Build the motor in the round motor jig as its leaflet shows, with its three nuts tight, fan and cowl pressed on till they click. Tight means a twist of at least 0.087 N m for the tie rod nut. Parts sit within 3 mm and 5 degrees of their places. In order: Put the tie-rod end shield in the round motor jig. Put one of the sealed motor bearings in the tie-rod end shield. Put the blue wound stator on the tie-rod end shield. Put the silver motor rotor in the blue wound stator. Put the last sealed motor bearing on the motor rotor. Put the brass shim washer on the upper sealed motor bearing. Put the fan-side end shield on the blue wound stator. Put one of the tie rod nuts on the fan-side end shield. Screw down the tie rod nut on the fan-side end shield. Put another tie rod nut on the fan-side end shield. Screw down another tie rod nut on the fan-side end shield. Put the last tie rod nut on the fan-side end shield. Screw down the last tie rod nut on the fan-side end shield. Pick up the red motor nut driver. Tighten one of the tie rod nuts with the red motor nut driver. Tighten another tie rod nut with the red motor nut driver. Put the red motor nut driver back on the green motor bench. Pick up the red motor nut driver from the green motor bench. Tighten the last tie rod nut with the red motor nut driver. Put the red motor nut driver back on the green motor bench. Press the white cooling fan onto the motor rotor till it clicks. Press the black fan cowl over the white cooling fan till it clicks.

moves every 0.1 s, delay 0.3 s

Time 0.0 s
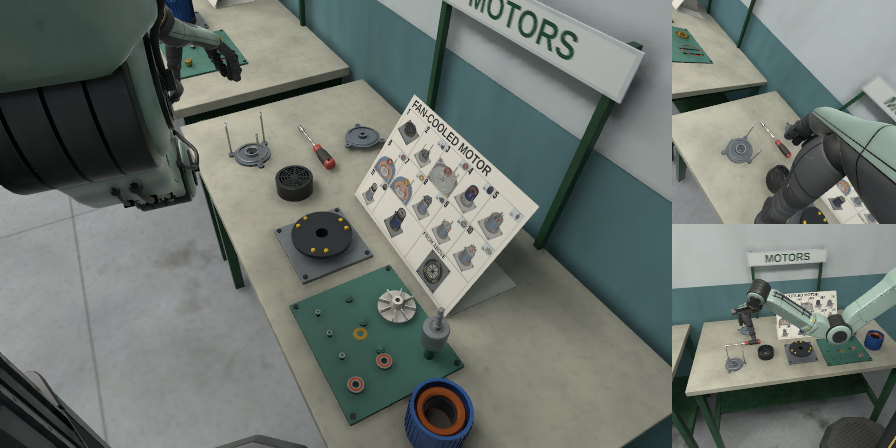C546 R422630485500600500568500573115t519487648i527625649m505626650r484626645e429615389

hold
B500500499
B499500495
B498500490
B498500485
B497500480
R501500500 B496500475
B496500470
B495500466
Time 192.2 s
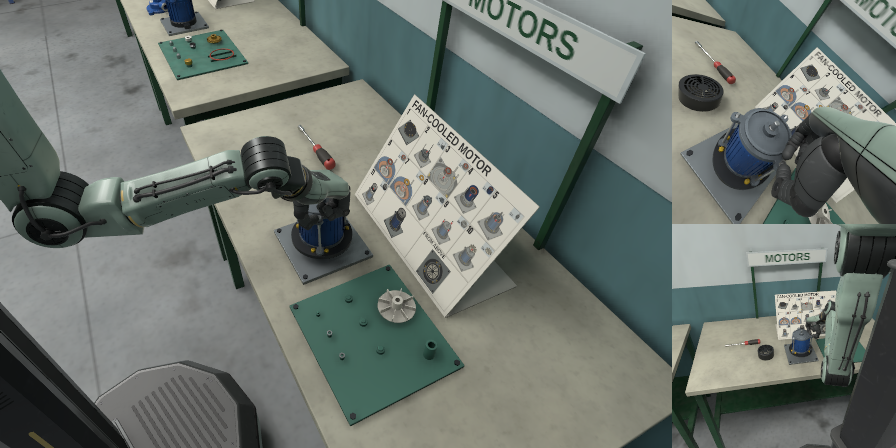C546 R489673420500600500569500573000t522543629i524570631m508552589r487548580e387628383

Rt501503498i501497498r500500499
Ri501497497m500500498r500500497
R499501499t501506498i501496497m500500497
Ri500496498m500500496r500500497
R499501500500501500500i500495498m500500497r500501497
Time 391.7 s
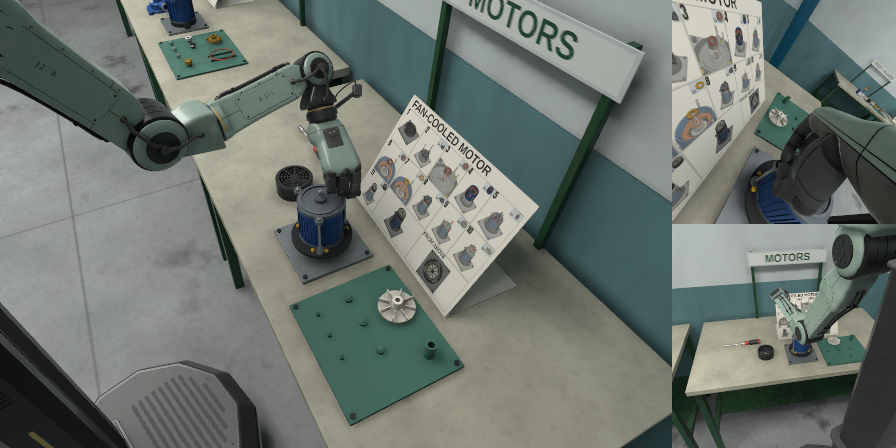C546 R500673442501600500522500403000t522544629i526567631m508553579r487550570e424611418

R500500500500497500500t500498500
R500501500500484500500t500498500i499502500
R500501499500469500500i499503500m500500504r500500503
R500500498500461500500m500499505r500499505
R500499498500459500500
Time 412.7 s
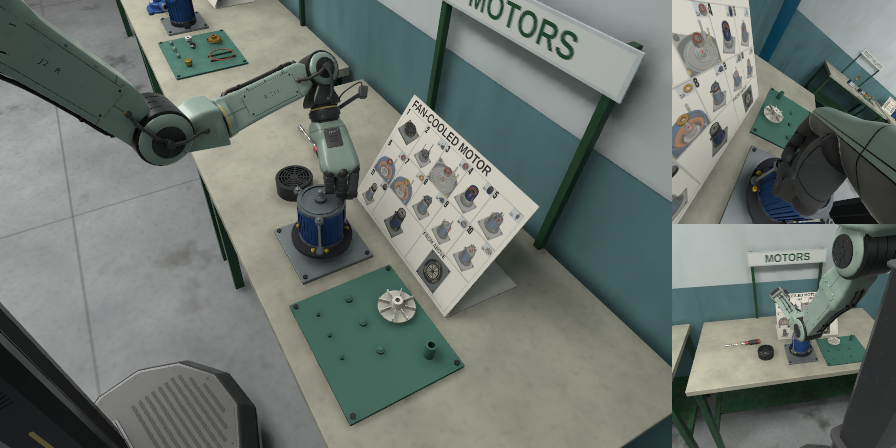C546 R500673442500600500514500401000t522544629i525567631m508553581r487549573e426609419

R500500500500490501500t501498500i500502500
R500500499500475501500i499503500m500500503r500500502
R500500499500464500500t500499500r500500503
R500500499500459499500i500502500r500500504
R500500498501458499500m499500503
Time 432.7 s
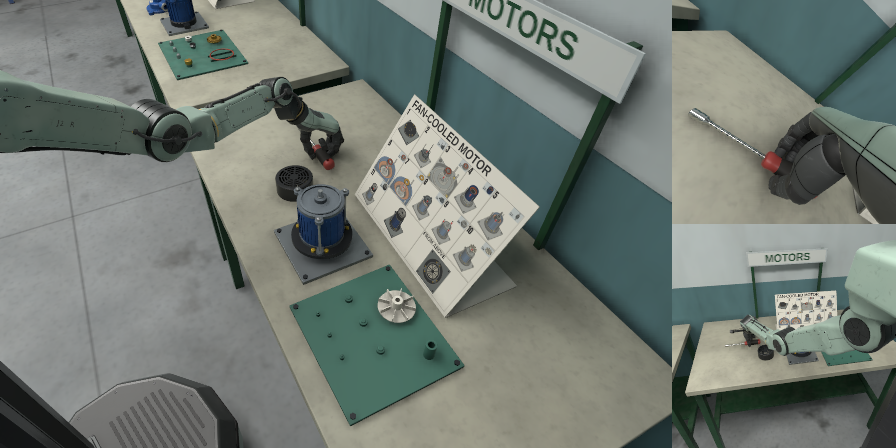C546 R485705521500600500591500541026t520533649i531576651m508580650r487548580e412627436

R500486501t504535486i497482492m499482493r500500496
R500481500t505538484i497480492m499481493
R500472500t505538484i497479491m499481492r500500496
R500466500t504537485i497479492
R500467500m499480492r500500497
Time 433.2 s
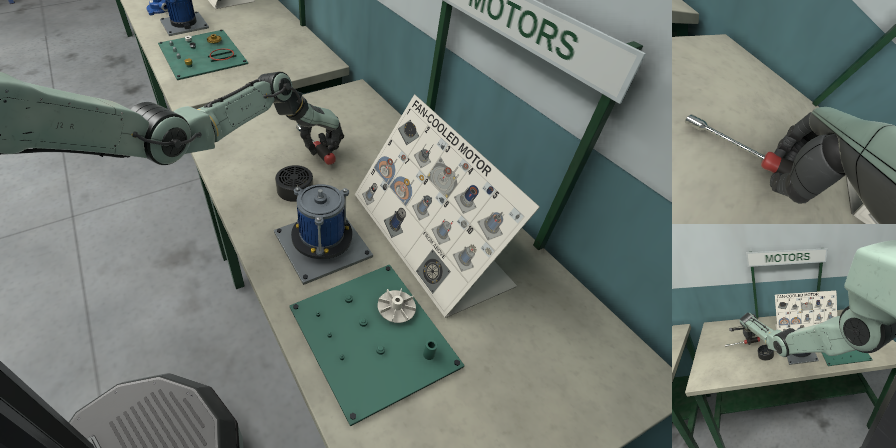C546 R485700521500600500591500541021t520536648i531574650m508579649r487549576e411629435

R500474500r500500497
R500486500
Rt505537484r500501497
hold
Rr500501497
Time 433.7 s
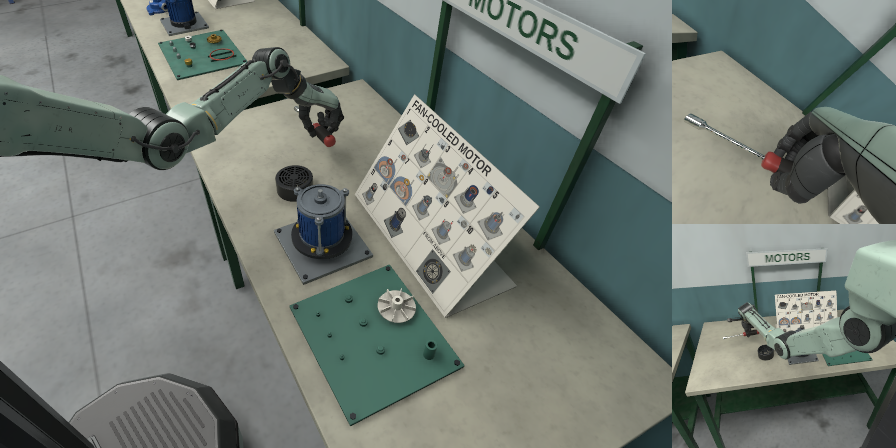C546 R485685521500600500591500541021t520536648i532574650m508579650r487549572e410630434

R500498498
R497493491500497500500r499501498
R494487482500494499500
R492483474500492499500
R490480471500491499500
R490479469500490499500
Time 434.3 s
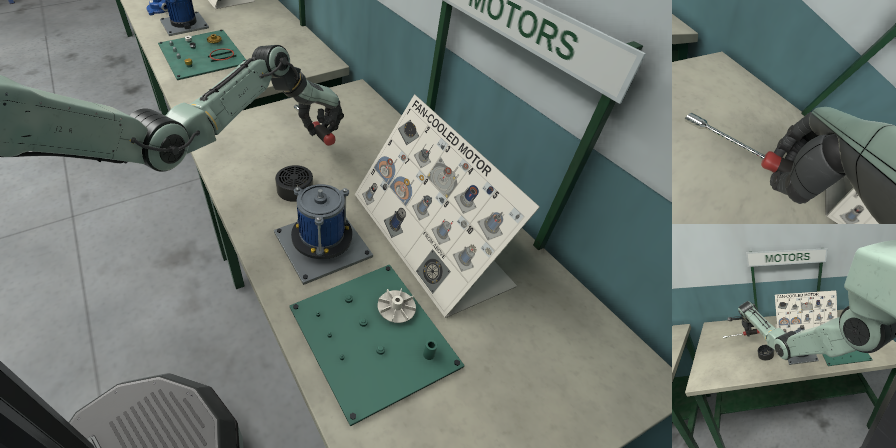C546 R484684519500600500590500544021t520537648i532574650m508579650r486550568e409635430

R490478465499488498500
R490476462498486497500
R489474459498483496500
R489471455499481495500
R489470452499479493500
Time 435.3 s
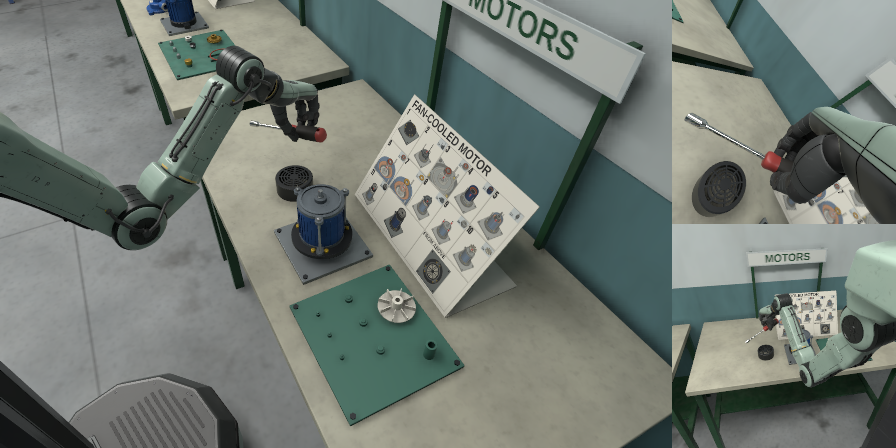C546 R474656476520598504548487587021t520537648i532574650m508579650r486551568e401655399

R499479460501476486500
R500481461502477485500
R502483463503477485500
R504485465504478484500
R505486467506479483500
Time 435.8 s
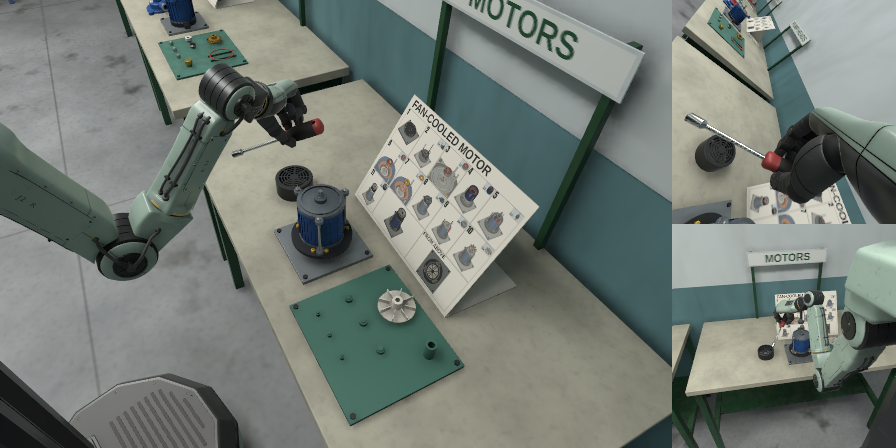C546 R473642454541589520500478598021t520537648i532574650m508579650r486551568e401658386

R506487468507479483500
R508489469507480483500
R510490471508481482500
R511491472509481481500
R511492473510482481500
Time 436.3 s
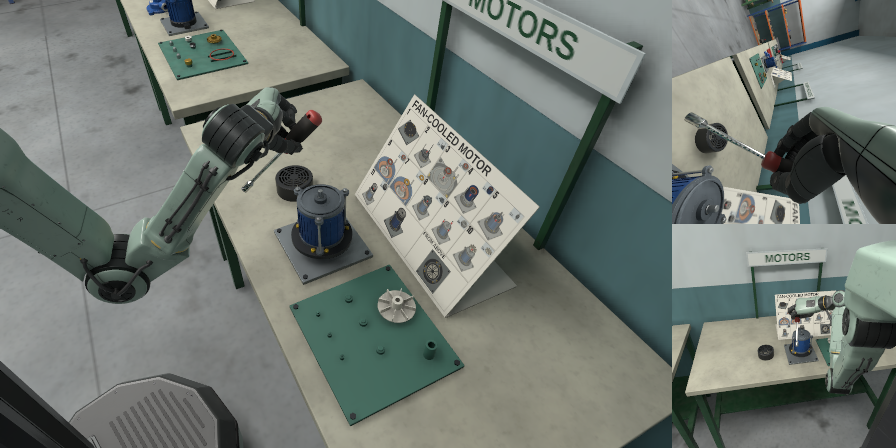C546 R476633436553569549454476585021t520537648i532574650m508579650r486551568e404659374

R513492474511483481500
R514494476512484481500
R515495477516486483500t505536485i496478491m499480491r500501500
R516496479520487487500
R515500482520490491500
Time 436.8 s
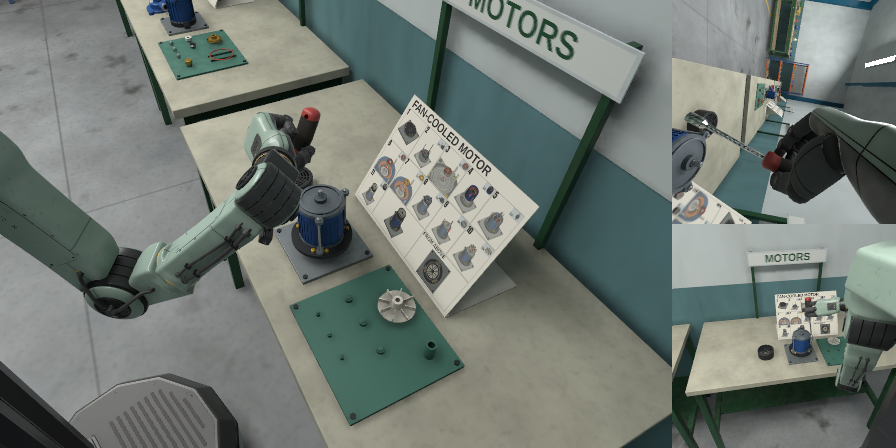C546 R481627423551537578421485559021t520537648i532574650m508579650r486551568e410656366

R513507486517493494500
R508512492511495496500
R503516497505498499500
R500514500
hold
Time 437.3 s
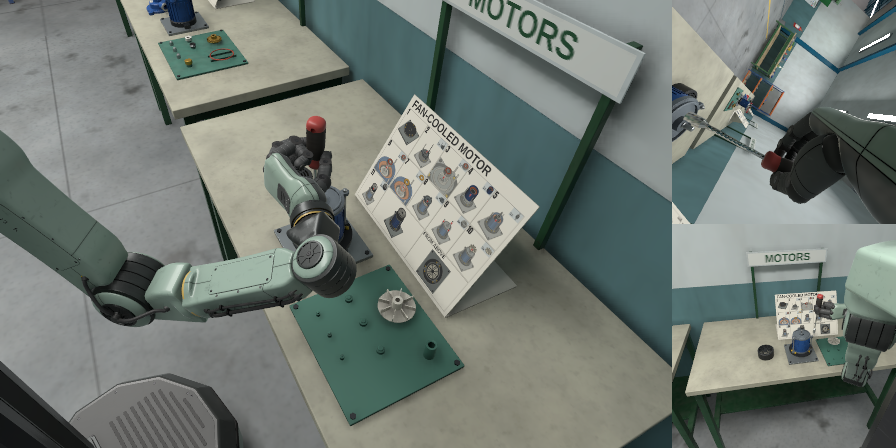C546 R488627414538498593408486537021t520537648i532574650m509579650r486551567e415653362

R500501500
hold
hold
R499501501500500499500
R499502502501501499500
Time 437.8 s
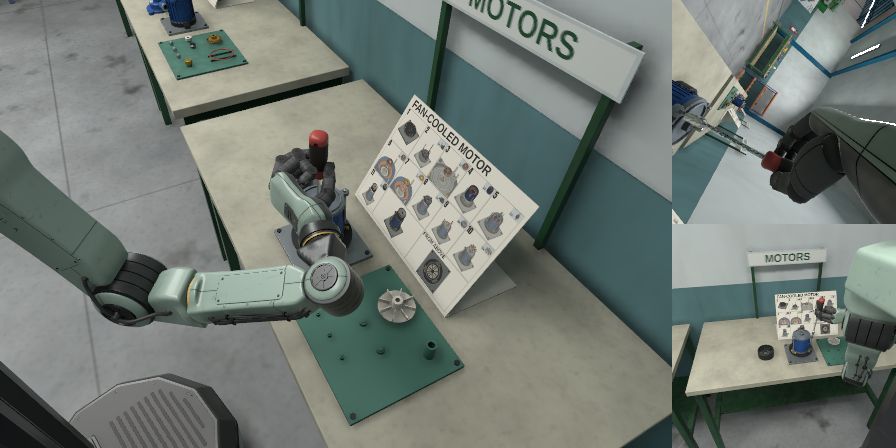C546 R489631413537496593408485536021t520537648i532574650m509579650r486551568e414653362

R499502502
R500502501
R500502500
R500502499
R500501498
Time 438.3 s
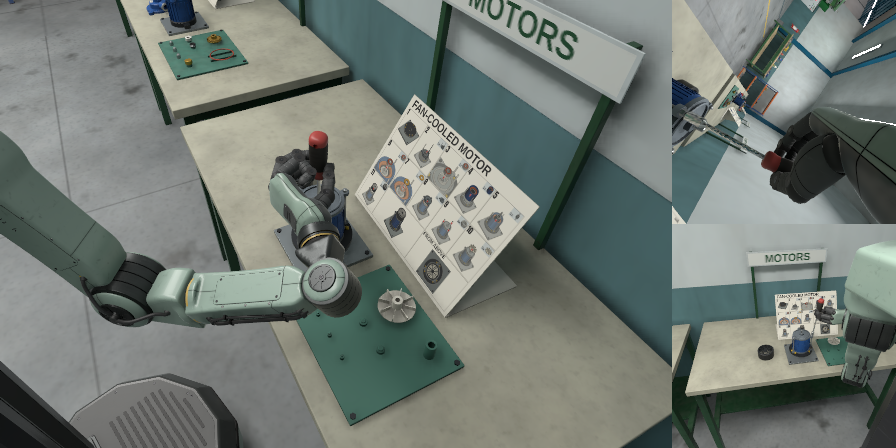C546 R488632414538495592408486537021t520537648i532574650m509579650r486551568e413654363

R501500497
R501500497
R500501498
R500502499
hold
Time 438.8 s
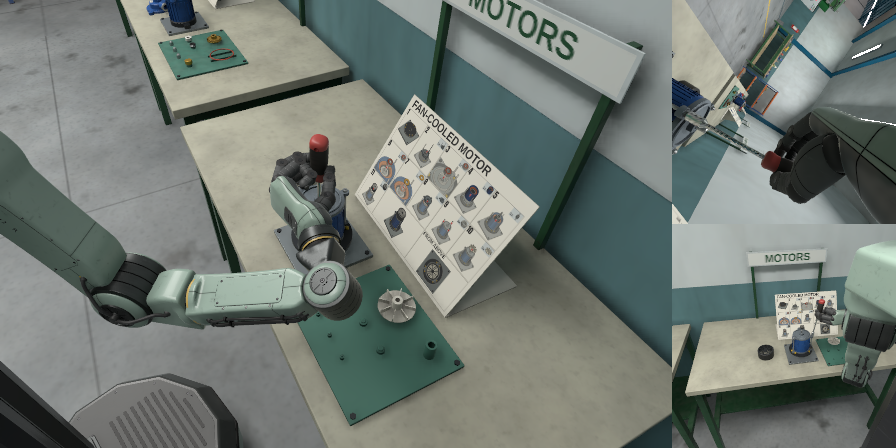C546 R489633413538495592408485537021t521537648i532574650m509579649r486551568e414654362

hold
R499500504500501500500
R498500509500503500500
R497500510499506501500
R497500508499507501500
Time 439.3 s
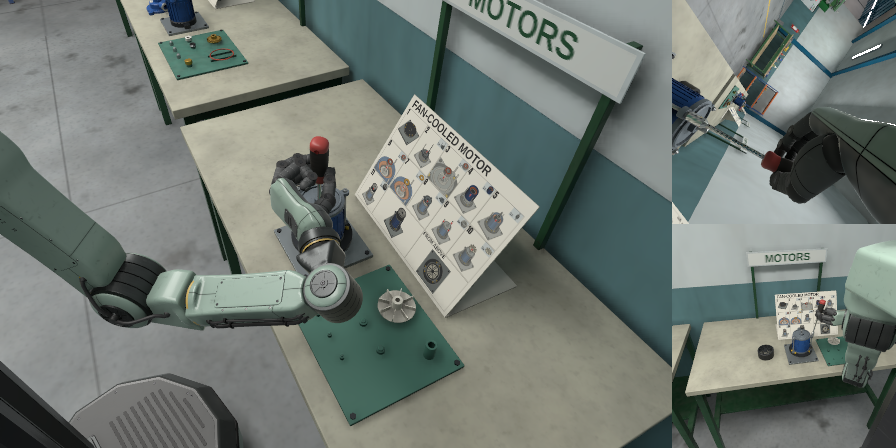C546 R489633413538494592408485537021t521537648i532574650m509579649r486551568e413654362

R498500504500507501500t507536485m498479491
R499500502500507501500
R499499503499508501500
R497499505497509501500
R496499507496510501500
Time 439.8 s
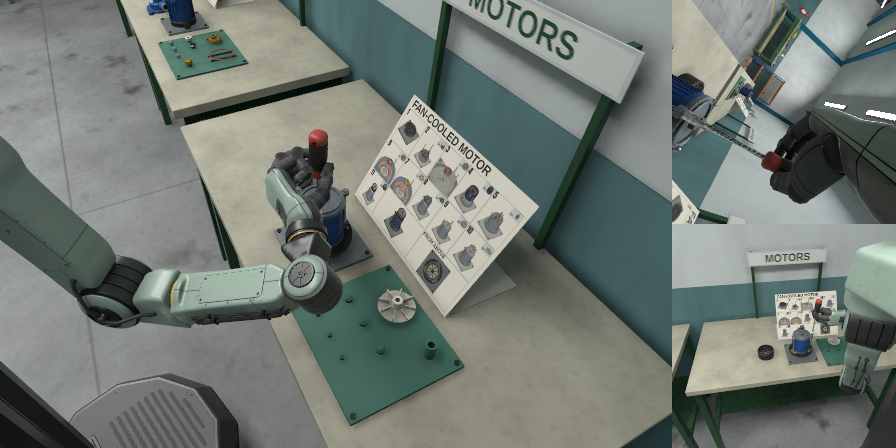C546 R488633416550497587414484549021t520536648i532574650m509579650r486551568e405658364

R497500507496510500500
R498500506497513501500
R498500504499515502500
R497500503500516501500
R497500503499517501500
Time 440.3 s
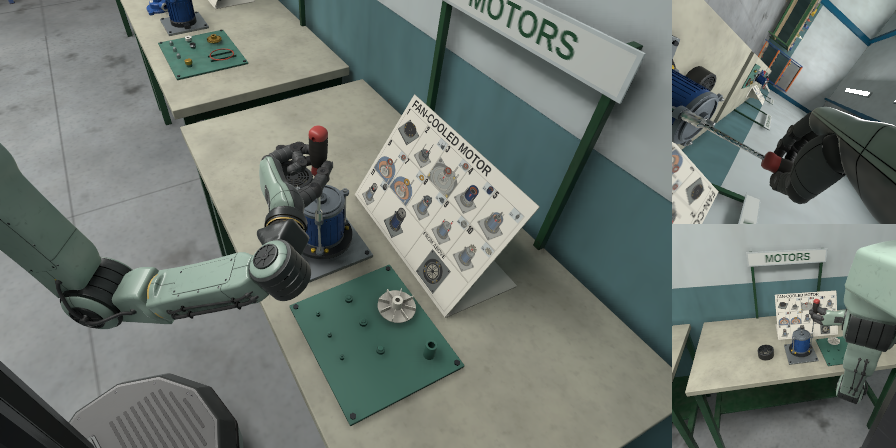C546 R488633419566504575426488566021t520536648i532573650m509579650r486551568e395662366

R498500504499517501500
R498501504500516501500
R498501503500516501500
R498501503499517501500t507538484i496481492
R498501504499517501500
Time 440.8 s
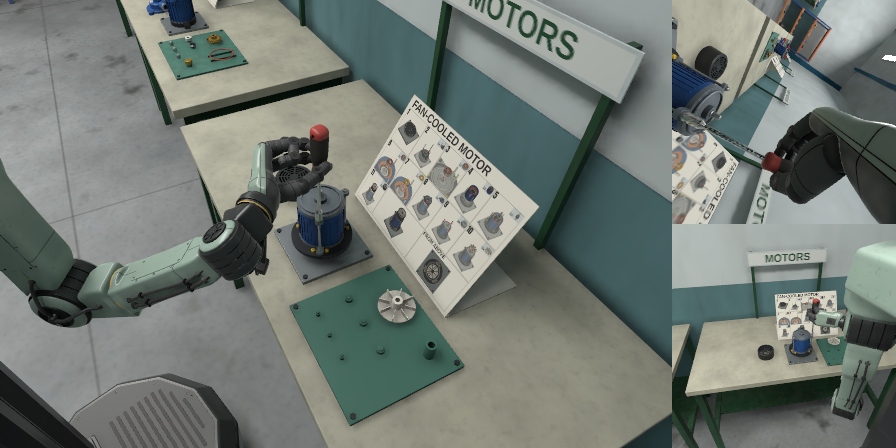C546 R488633420585507552449488585021t520535648i532573649m509578649r486551568e378665369

R499501504499517501500
R499501504499517501500
R499501504499515501500
R499501502499507500500
R499501500498498499500
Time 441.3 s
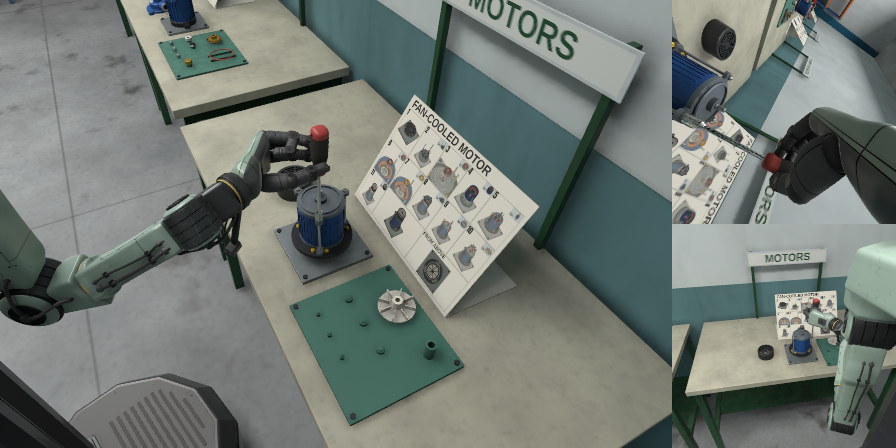C546 R488633420597509523478490597021t520534649i531572649m509577649r486551568e364666370

R501502500497493499500i496482493m498482492
R501502500497492500500
hold
R500500500500499500500
hold
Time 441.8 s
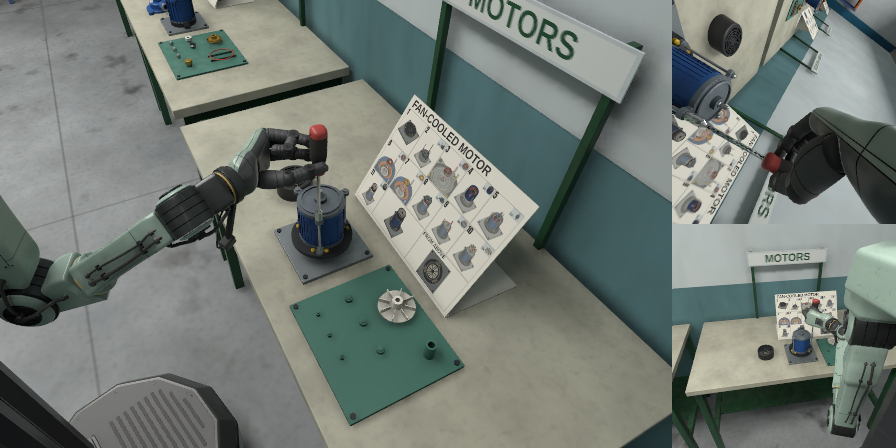C546 R487633421596509525476495597021t520535649i530573649m508577648r486551568e365666370

hold
R499501502500506500500
R499502503499513499500
R498502503499515499500
R498501503500514500500
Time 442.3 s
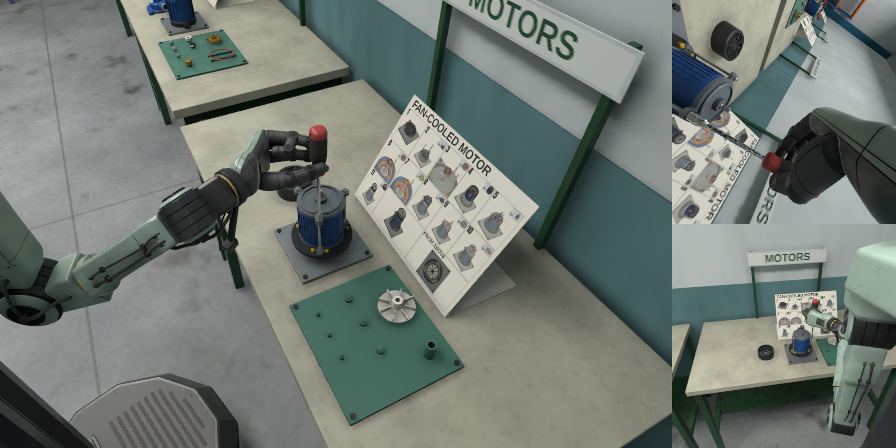C546 R488634421597509522478495597021t520535648i530573649m508577648r486551568e364666370

R499501502500509500500t507540483m499483493
hold
hold
hold
R500501501501505500500
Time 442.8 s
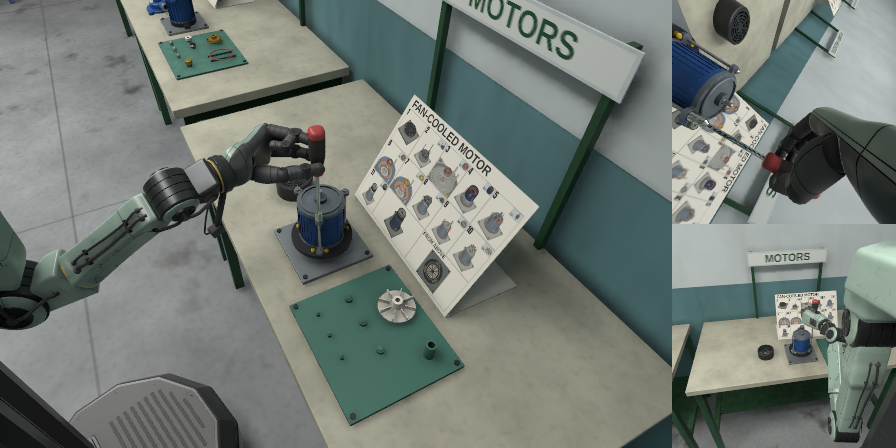C546 R487634421600509504497497600021t520534649i530573649m507577648r486551568e359666368

R501501502501510500500
R501501502500511500500
R500501502500510500500t506539484m500484494
R500501501501507500500
hold
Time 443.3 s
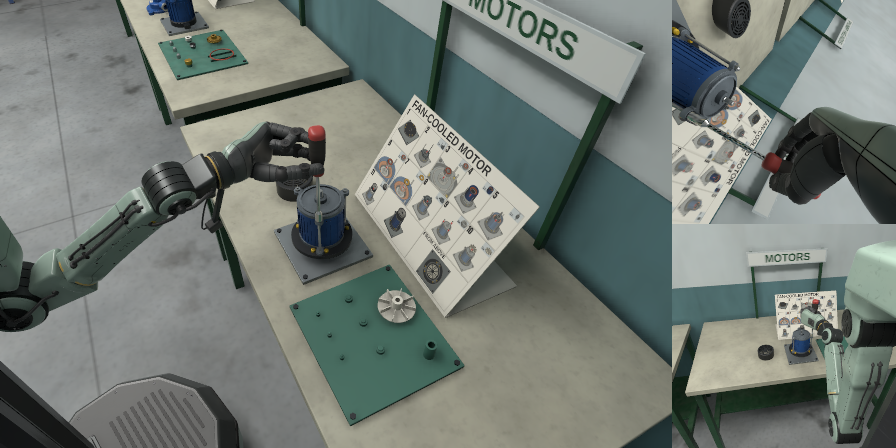C546 R487634421599509493507497600021t520534649i529573649m507577648r486551568e358665367

hold
hold
R501502501500505501500
R501502502500510501500t506540483
R501501502500512500500
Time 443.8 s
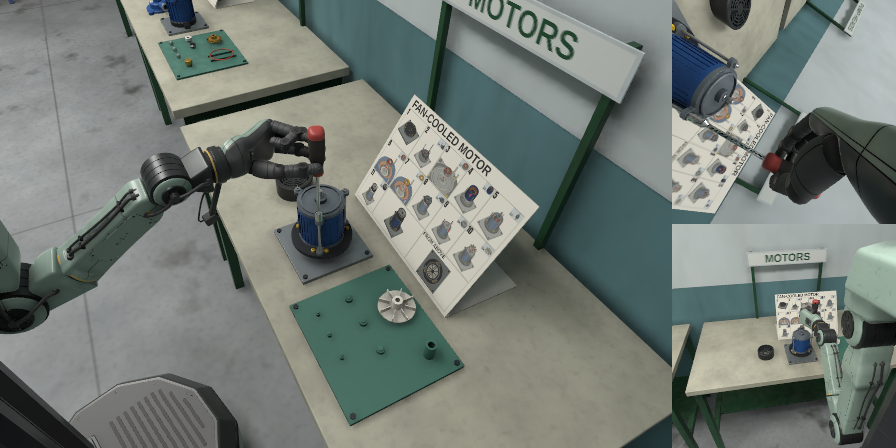C546 R487634421599509488512496599021t520534649i529573649m508577648r486551568e358665367

R501502502500512500500
R502501502500513500500
R502501501500514500500
R501501501500510500500i499483494m499486495
R500500500500505500500
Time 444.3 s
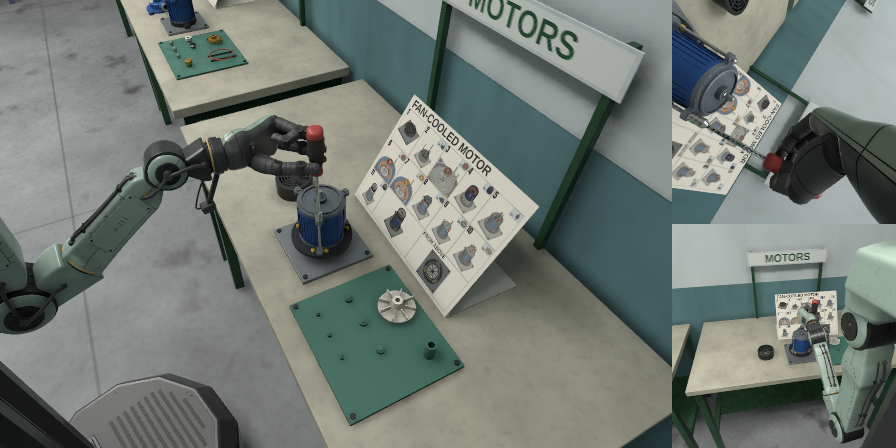C546 R487634421595509470531496595020t519534649i529572649m508576647r486551568e362666367

hold
R500501499
hold
R500501499500498500500
R500502498500493500500
R500501497500490500500
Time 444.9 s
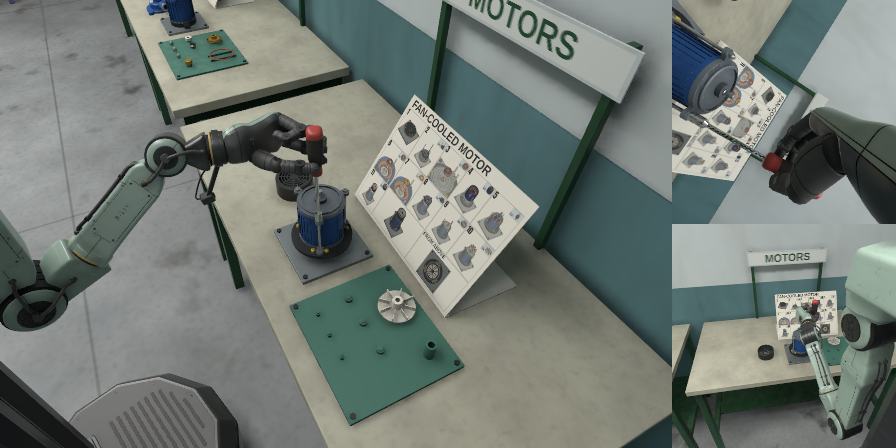C546 R487634421592509463538496592020t520534649i531571649m507576647r486551568e364666368

R500501497500490500500
R500501498500490500500
R500501499500491500500
R500500499
Rt504538484m500484494
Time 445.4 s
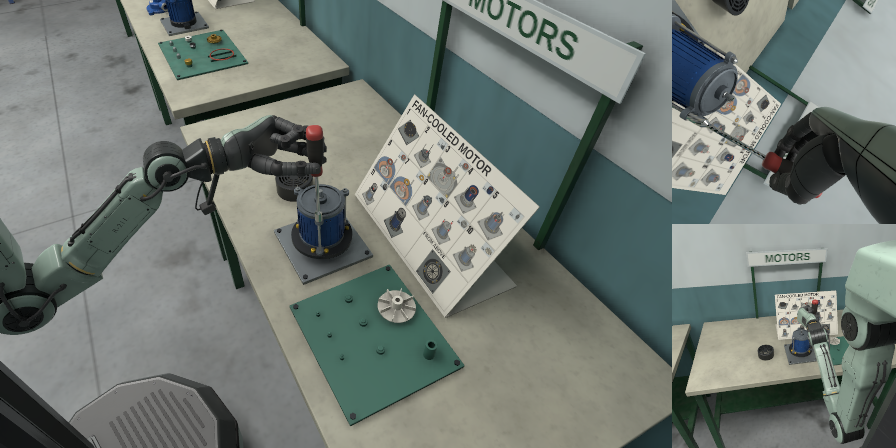C546 R487634421597509478522496597020t520535648i531573649m507577648r486551568e359665366

hold
hold
R503494499500496502500
R504489499500492504500
R501487502501489503500
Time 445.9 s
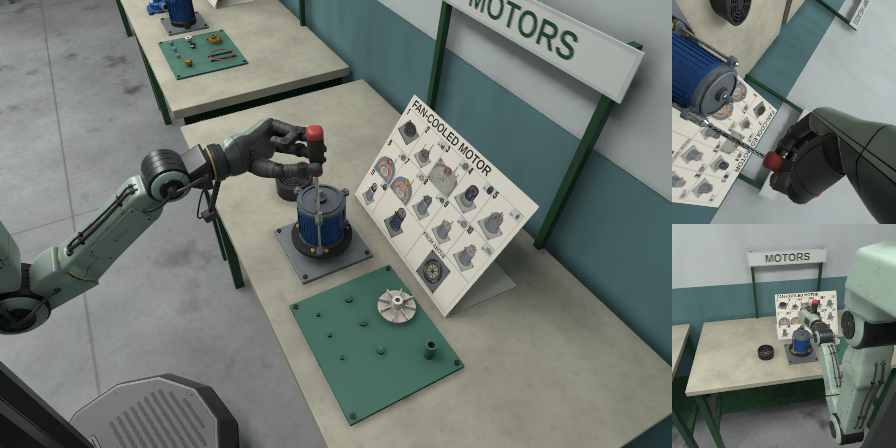C546 R487634421598509484517496599020t520536648i532573650m508577649r486551568e358665367

R497489506502486502500
R495491507502485501500
R495495506502484500500
R496498505503483499500
R496499504503482499500
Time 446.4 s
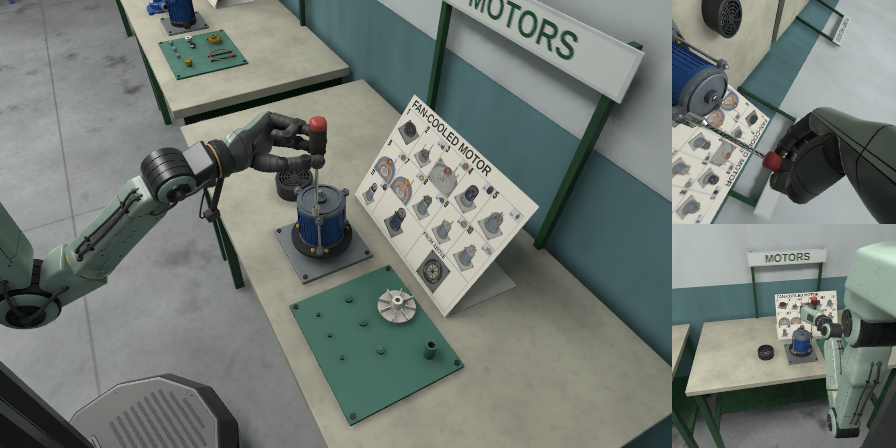C546 R487629424599513503497495600020t520536648i532573650m509578649r486551568e364666370

R495500505503480500500
R495500507503478499500
R496501508503476499500
R496501508503474499500
R496501508504473498500
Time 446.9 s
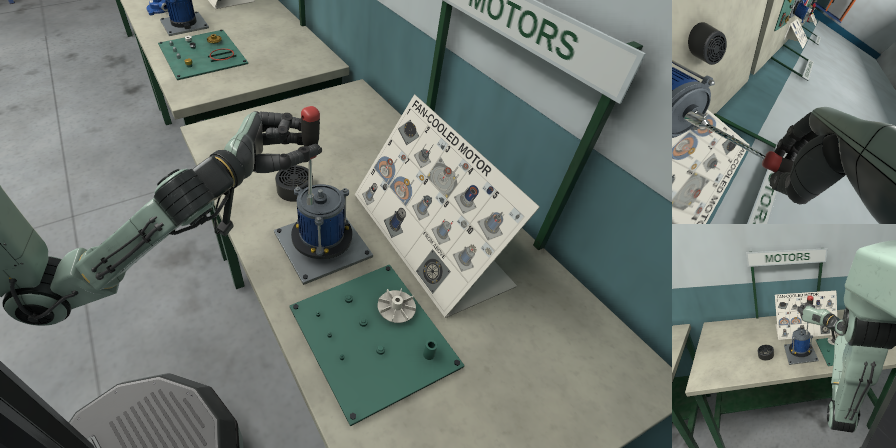C546 R483628428592511538463490592020t520536648i532573650m509578649r486551568e372666371

R496502508504473498500i496481493m498483493
R496502509503473498500
R496503509503474498500
R497507508503479498500
R497510507502484498500
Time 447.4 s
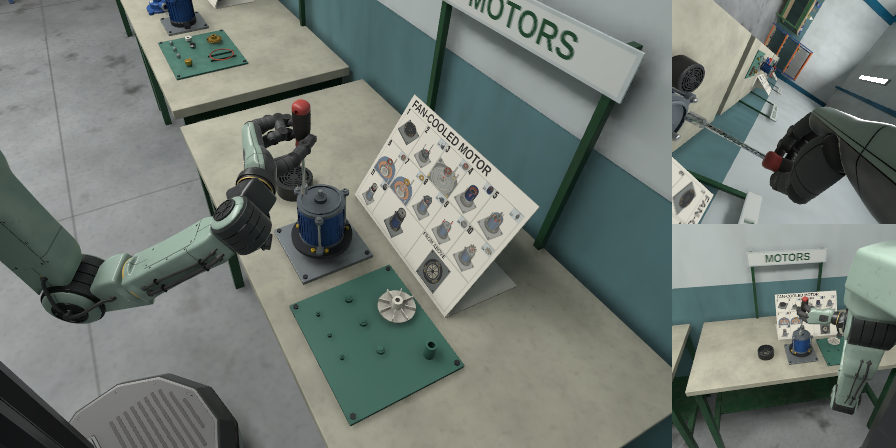C546 R479628434563503577423487563020t520536648i531573650m508578649r486552568e393662370

R498507505501491499500
R499503502500497500500
hold
hold
hold
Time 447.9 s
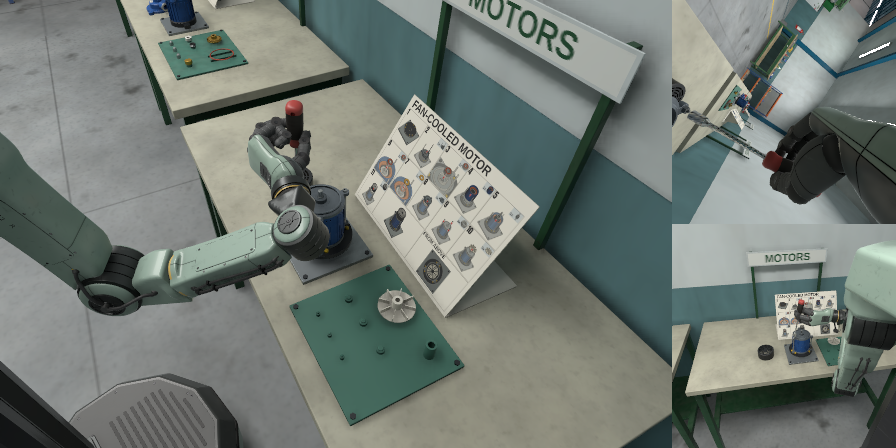C546 R477631438538497593408488537020t520536648i531573650m507577649r486552568e403659371

R501501501500500499500
R500502501
R500502500
R500502500
R500502499
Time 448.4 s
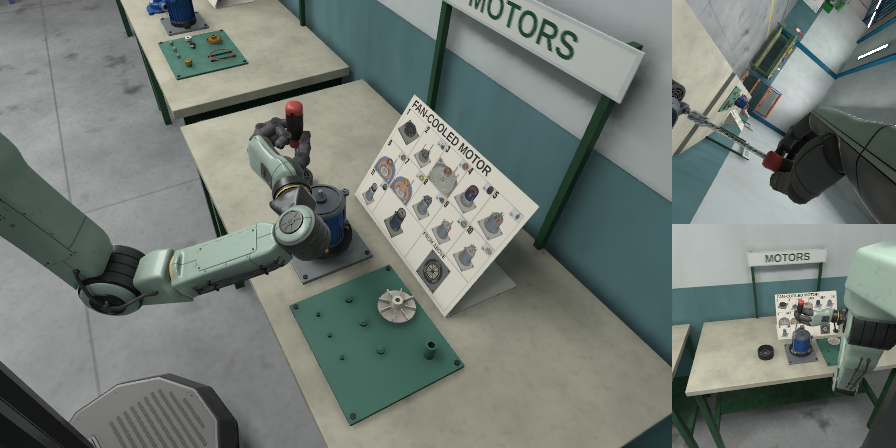C546 R477632438537497593408489537020t520536648i531573650m507577649r486552568e403659371

R500502498
R500501496
hold
R500501499
R500501499
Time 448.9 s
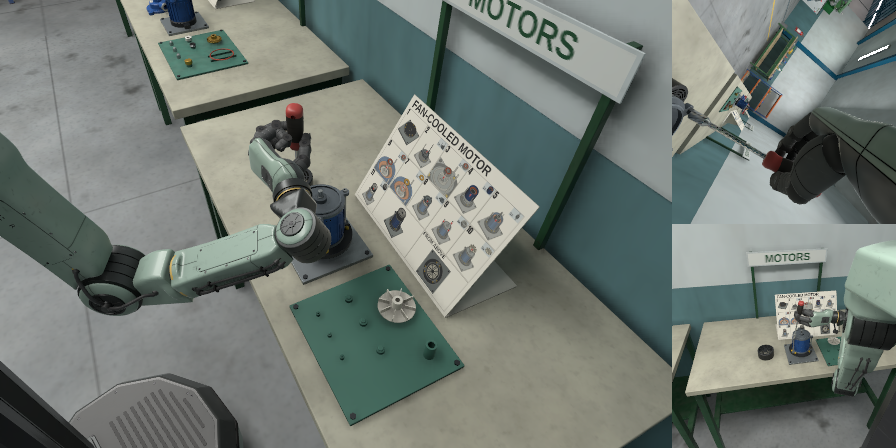C546 R477633438537497593408489537020t520536648i531573650m507577649r486552568e403659371

R500501499
hold
R500501500
hold
hold
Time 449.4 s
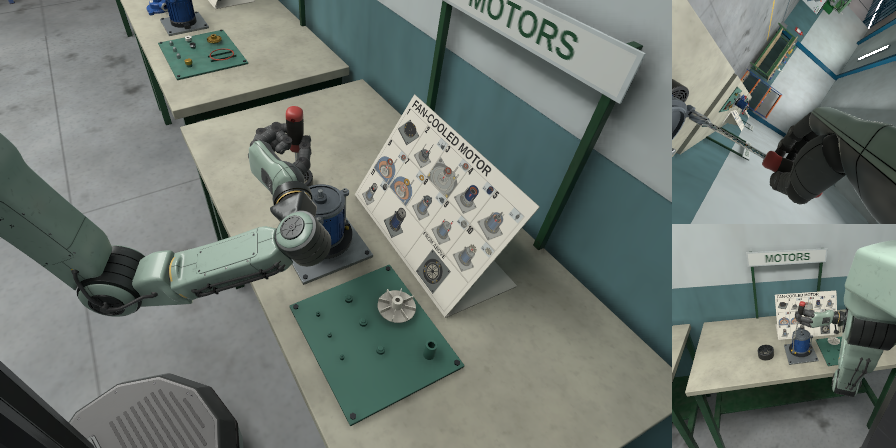C546 R477633437537497593408488537020t520536648i531574650m507577649r486552568e403659371

hold
R499500505499502500500t503537485m500483493
R498499509499504501500
R498500509500505501500
R498500507500506501500
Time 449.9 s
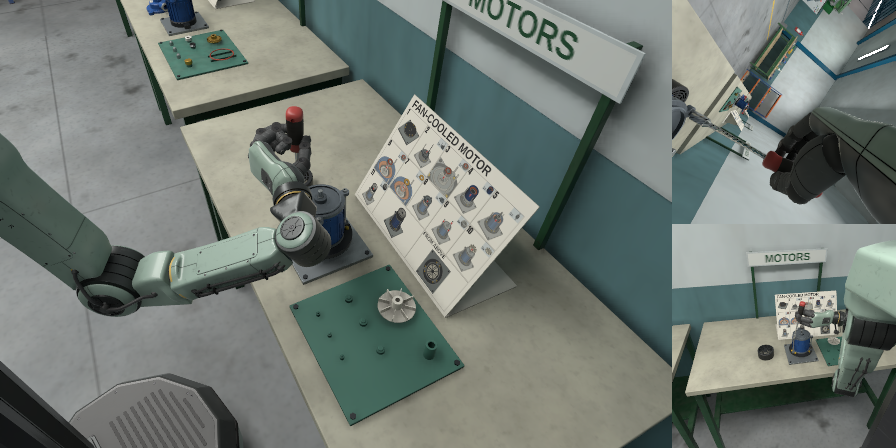C546 R477633437538497593408488537020t520536648i531574650m507577649r486551568e402659371

R498500505500507501500
R499500503500507501500
R499500503498508501500
R498500505496510500500
R497500507496510500500
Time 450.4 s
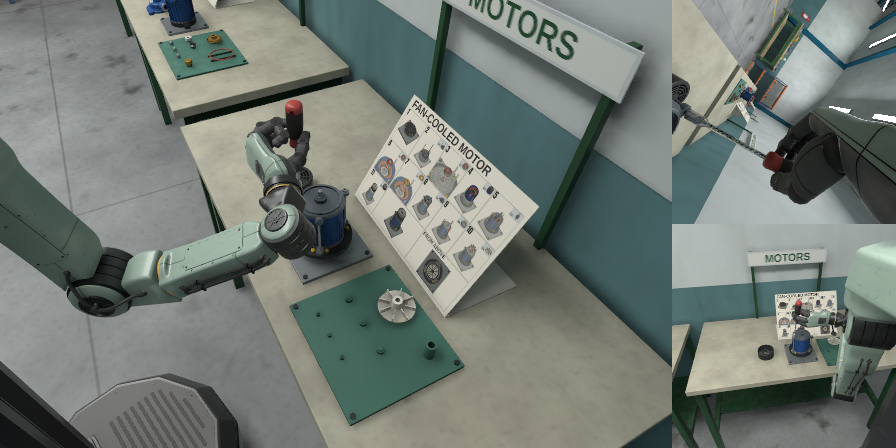C546 R476633441548499588413487547020t519536648i531573650m508578650r486552568e395662372

R497501506496511501500
R498501505497513501500
R498501504498515501500
R498501503499516501500
R498501503499516501500
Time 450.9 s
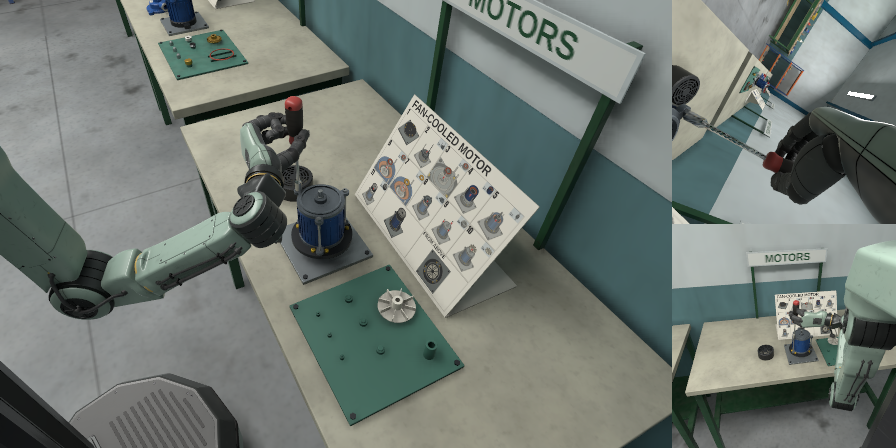C546 R476633443564505577424490564020t519536648i531573650m508578650r486552568e385664372

R499502503499516501500
R499502503499517501500
R498502503499517501500
R498502503498516501500
R499502503498516501500
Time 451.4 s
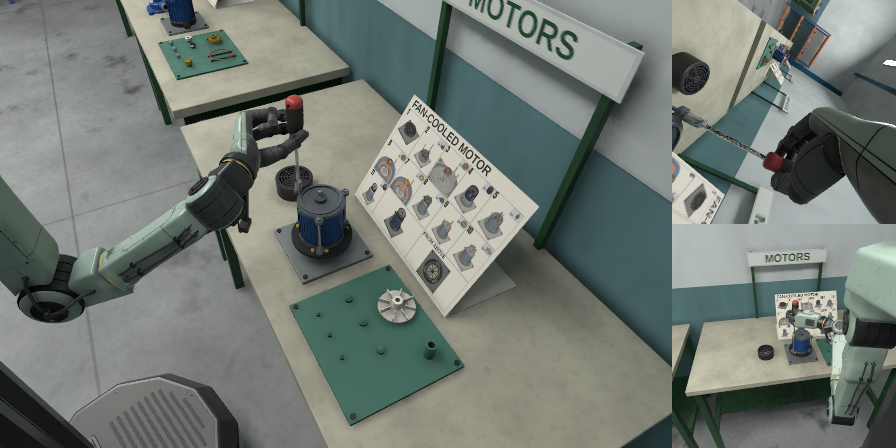C546 R476633444584509554447490584020t519536648i531573650m508578649r486552568e370666371

R499502503499516501500
R499502503499514500500
R499502503499512500500t506537485m499482492
R499500502499510500500
R499500501498502500500
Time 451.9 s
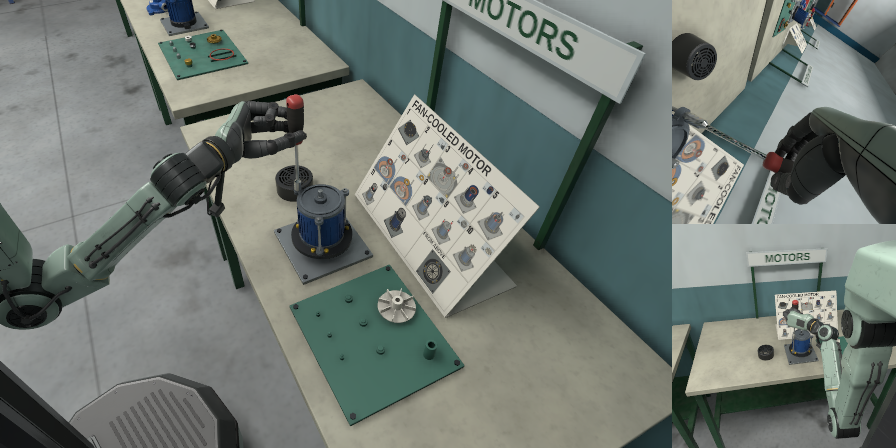C546 R476633444596512526475491596020t519536648i531573650m508578649r486552568e361666368

R499500500497495499500
R501501499497492499500
R501501500497492499500
hold
hold
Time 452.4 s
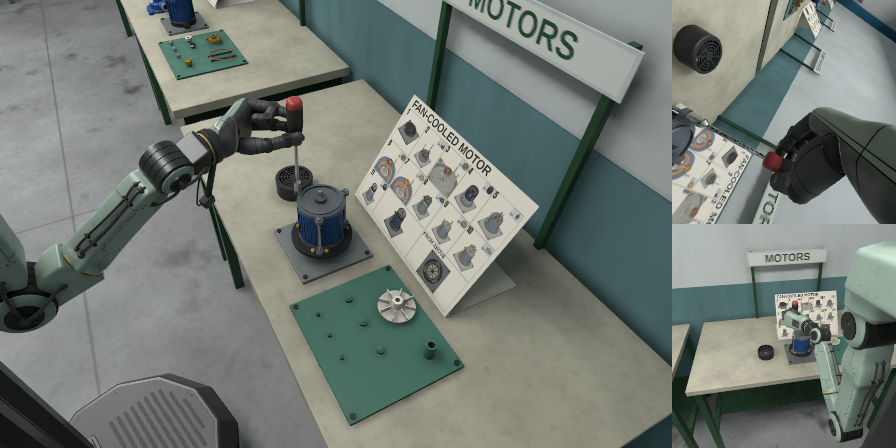C546 R476634444597512520480496598020t520536648i531573650m508577649r486552568e361666368

R499501501499506500500
R499501502499511499500
R499501502499513499500
R499501502499512500500
R499500501500510500500
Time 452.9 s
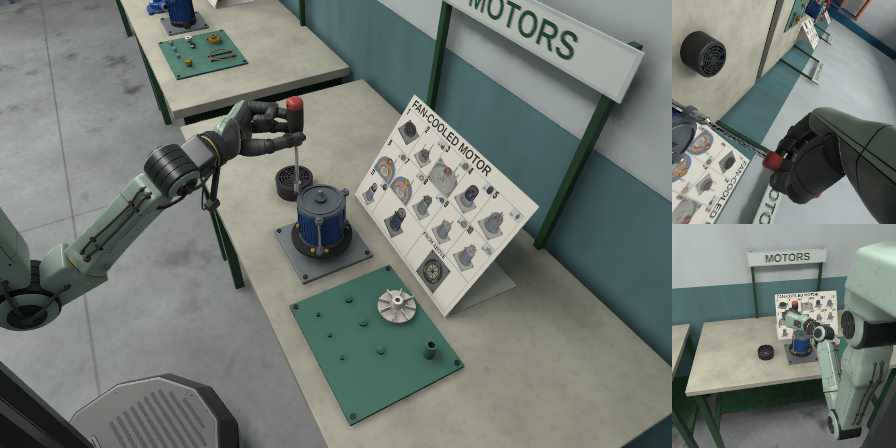C546 R476634445597511520480498598020t521536648i531573650m508577649r486552568e361666368

hold
hold
hold
hold
R501501501499505500500
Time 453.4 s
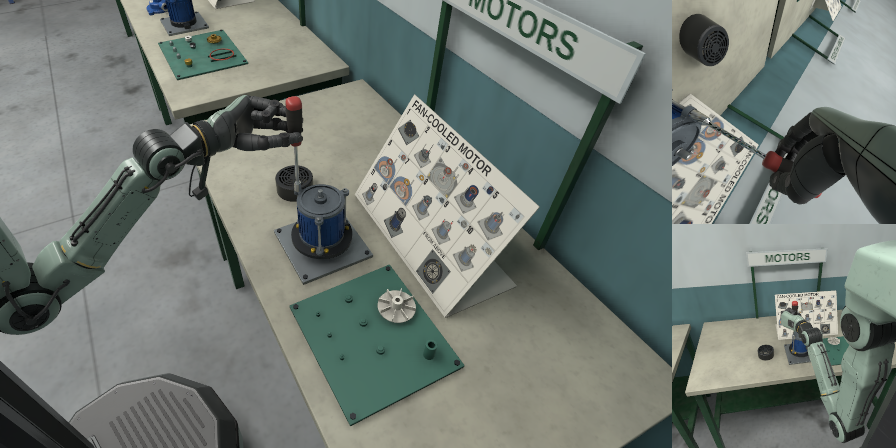C546 R476634445599511504496498600020t521536648i531573650m508577649r486552568e361666367

R501501502499509500500
R500501502500510500500
R500500502500510500500t503537485
hold
R500500500500502500500
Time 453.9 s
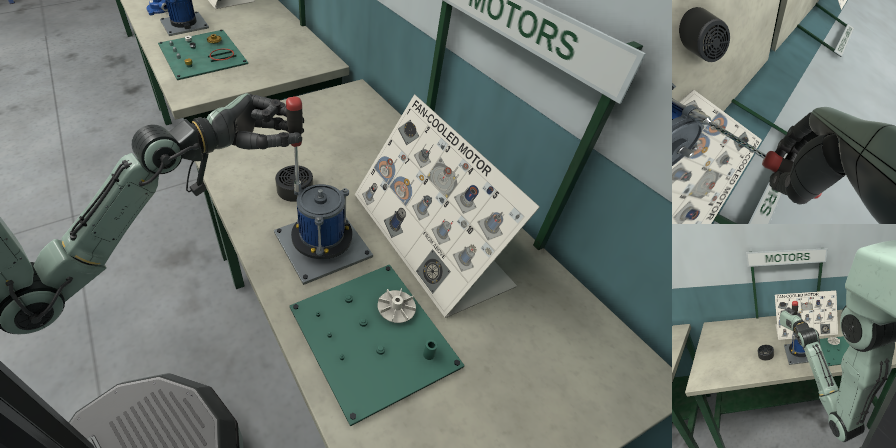C546 R476634444599511493507499600020t521536648i531573650m508577649r486552568e363666367

hold
hold
R500501501499506500500
R501501502499513500500
R501501503500516500500
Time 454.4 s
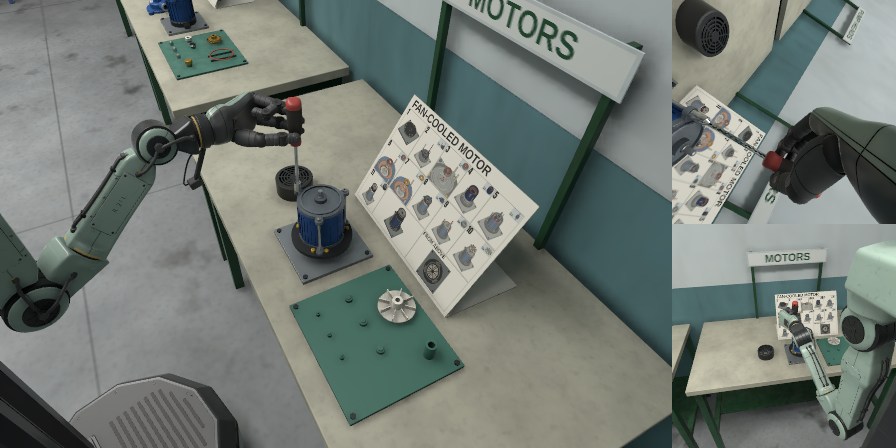C546 R476634444599511488512498599020t521536648i531573650m508577649r486552568e364666368

R502501503500517500500
R501500502500514500500
hold
R500500500499502500500
hold
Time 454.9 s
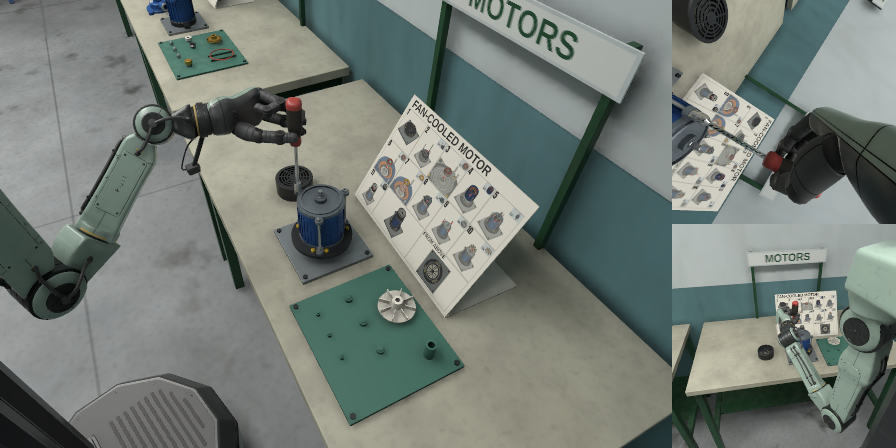C546 R476634444592510462538498593020t520536648i531573650m508577649r486552568e370666376

hold
Rt502537485
hold
hold
hold
R501501501500508500500
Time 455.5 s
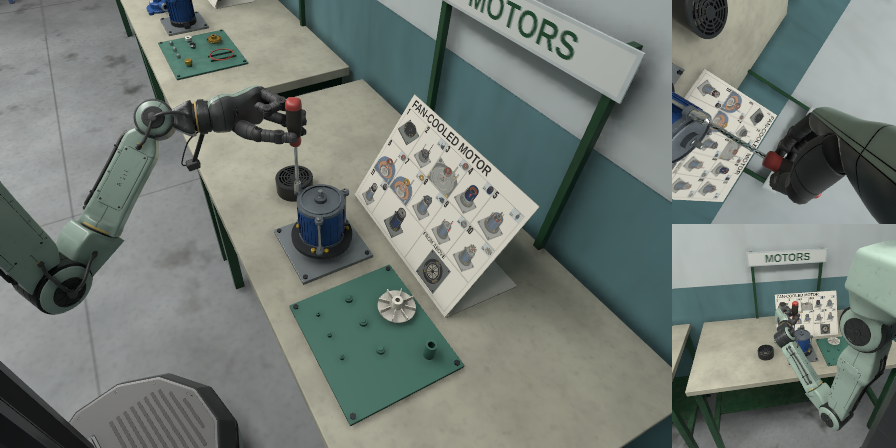C546 R476634444591510461539499592020t520536648i531573650m508577649r486552568e370666377

R502501502500515500500
R502500503500518500500
R501500503500518500500
R500500501500511500500
hold
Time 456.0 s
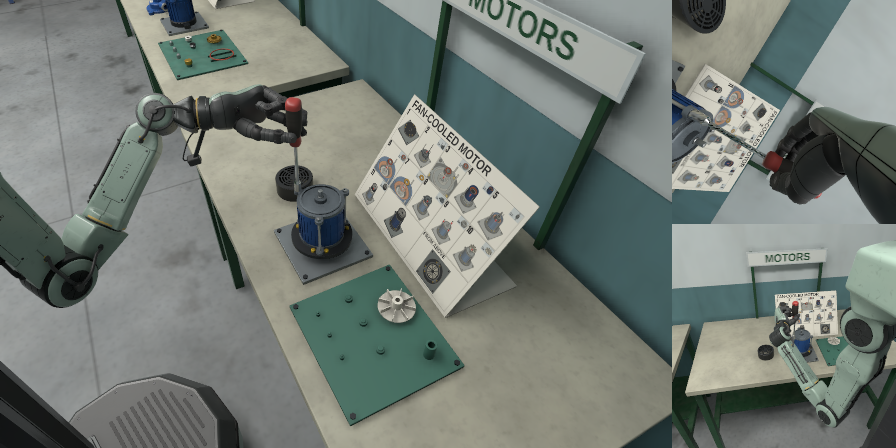C546 R476634444585510448552498585020t520536648i531573650m508577649r486552568e374664385

R500500499499501501500
hold
R500500501500500500500
R500500500
hold
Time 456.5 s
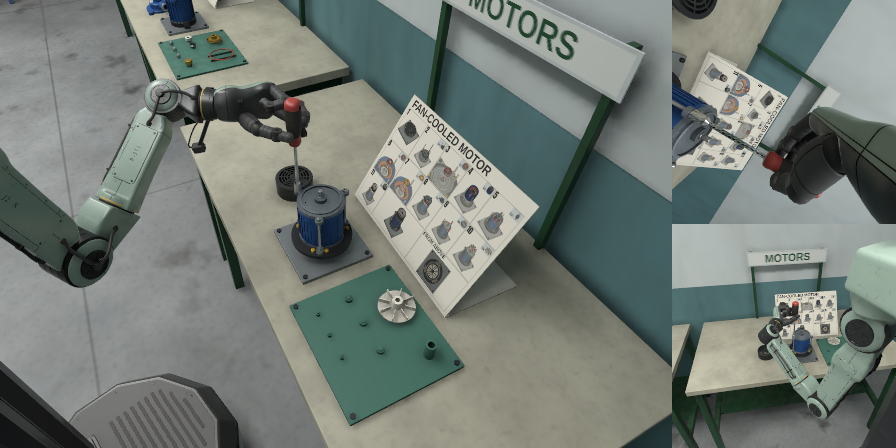C546 R476634444577510437563499577020t520536648i531573650m508577649r486552568e377663390

R500500499499501500500
R501500501499508500500
R502500502500515501500
R503500503500518501500
R502500502500518500500
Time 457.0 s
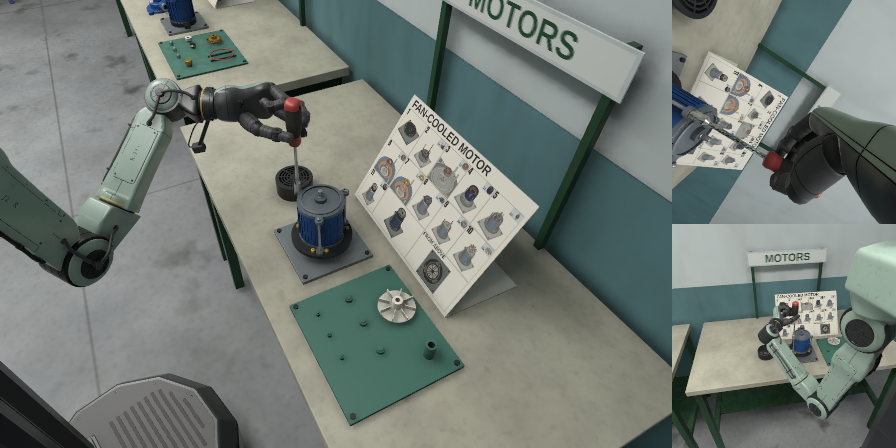C546 R476634444576510436565498576020t520536648i531573650m508577649r486552568e378663392

R501500500500511500500
hold
hold
hold
R501500501500505500500
